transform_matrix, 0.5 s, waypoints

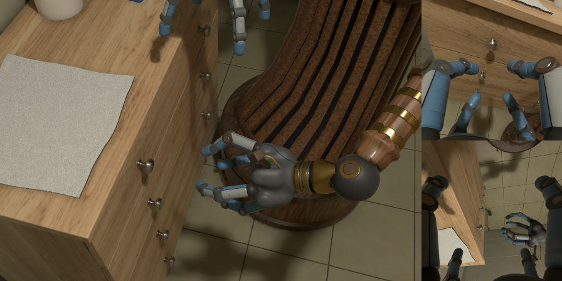R 401 74 267, 15 15 -98, 11 98 17, 195, tips 0 -110 179, 109 0 179, 0 109 179, -109 0 179. L 524 283 66, 60 -67 -43, -9 -59 80, 77, tips 0 51 179, 46 0 179, 0 -46 179, -46 0 179. Camera 755 694 837, -28 -52 -81, -87 49 -1
right matrix: -0.982 0.114 0.151 0.401 0.137 0.979 0.151 0.074 -0.131 0.169 -0.977 0.267; gripper: 0.195; thumb: 0.000 -0.110 0.179; index: 0.109 0.000 0.179; middle: 0.000 0.109 0.179; ring: -0.109 0.000 0.179
left matrix: 0.791 -0.092 0.604 0.524 0.445 -0.591 -0.673 0.283 0.419 0.802 -0.426 0.066; gripper: 0.077; thumb: 0.000 0.051 0.179; index: 0.046 0.000 0.179; middle: 0.000 -0.046 0.179; ring: -0.046 0.000 0.179

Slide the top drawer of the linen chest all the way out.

right matrix: -0.982 0.114 0.151 0.401 0.137 0.979 0.152 0.074 -0.130 0.169 -0.977 0.268
left matrix: 0.684 -0.208 0.700 0.572 0.599 -0.389 -0.700 0.234 0.417 0.898 -0.141 0.058; gripper: 0.066; thumb: 0.000 0.043 0.179; index: 0.043 0.000 0.179; middle: 0.000 -0.043 0.179; ring: -0.043 0.000 0.179
